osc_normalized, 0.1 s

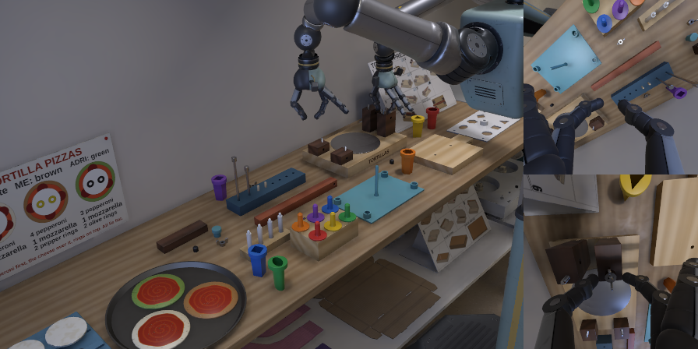R 571 -129 155, -1 -1 -100, -100 -1 1, 34, tips 0 -27 145, 23 101 131, 0 25 147, -23 102 129. L 478 352 309, 1 0 -100, 64 77 0, 20, tips 0 20 145, 23 -103 129, 0 -18 147, -23 -100 131. Base. Camera -627 1466 949, 68 -56 -47, -66 -74 -8

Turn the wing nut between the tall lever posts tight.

[0.001, 0.007, 0.006, 0.000, 0.000, -0.055, 0.61, 0.000, 0.007, 0.000, 0.000, 0.000, 0.000, 0.000, -0.006, 0.000, 0.000, 0.000, 0.000, 0.000, 0.000, 0.000, 0.000, 0.000, 0.000, 0.68, 0.000, 0.000, 0.000, 0.000, 0.000, 0.000, 0.000, 0.000, 0.000, 0.000, 0.000, 0.000, 0.000, 0.000, 0.000]
